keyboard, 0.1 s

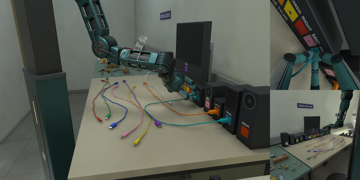R 258 304 859, 79 59 13, 43 -40 -81, 4, tips 0 -12 152, 1 1 146, -15 9 152. Base. Camera 1210, -1 30 95, 100 3 0

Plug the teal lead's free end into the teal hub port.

> a1 x4 thumb 0 -4 2 middle -4 2 2
